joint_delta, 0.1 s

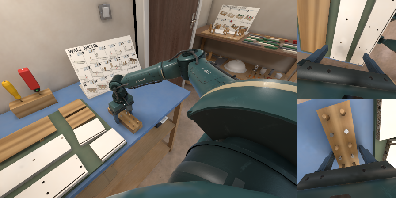R joints 79 49 -103 83 -95 68 35, 498 -308 817, 0 0 -100, 0 100 0, 76. L joints 99 30 -108 78 -79 79 -41, 545 171 966, 0 0 -100, -100 -7 0, 110. Torso joints 413. Base. Head -46 41. Camera 87 -61 1348, 52 -54 -66, -72 -69 0

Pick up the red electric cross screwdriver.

R503502501504501503501500 B500500500
